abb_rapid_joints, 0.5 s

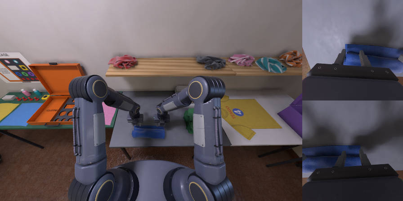R joints -20 52 -5 104 -29 33 42, 441 -76 50, 0 0 -100, 0 -100 0, 41. L joints -15 50 -7 106 -29 31 37, 444 114 50, 1 0 -100, 0 -100 0, 43. Torso joints 521. Base. Head 0 48. Camera 52 0 773, 67 0 -74, 0 -100 0
T_ROB_R: MoveAbsJ [-19.7,52.4,-5.4,104.0,-29.0,32.7,42.0], vmax, fine, tool0;
T_ROB_R: g_MoveTo 41.4;
T_ROB_L: MoveAbsJ [-15.4,49.9,-6.5,105.9,-29.4,31.3,37.3], vmax, fine, tool0;
T_ROB_L: g_MoveTo 43.4;
Set_torso [521.0];
Set_base [0.0,0.0,0.0];
Set_head [0.1,47.9];

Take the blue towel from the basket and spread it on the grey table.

T_ROB_R: MoveAbsJ [-18.8,56.8,-6.3,103.2,-29.9,28.4,42.0], vmax, fine, tool0;
T_ROB_L: MoveAbsJ [-14.7,54.8,-7.6,104.5,-30.0,27.9,37.7], vmax, fine, tool0;
Set_base [0.2,-0.1,0.0];
Set_head [0.3,47.9];
